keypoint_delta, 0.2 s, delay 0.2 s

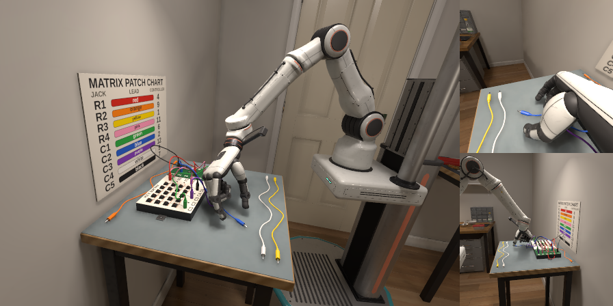R 46 373 540, 34 87 -37, -75 1 -66, 46, tips 21 20 177, 21 113 178, 9 62 106, -14 57 94, -30 55 85. Base. Camera 413, 3 34 94, 100 -9 0

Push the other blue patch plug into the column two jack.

R507429527467520518480512517t501500500i500500500m500500500r500500500l500500500 B500500500
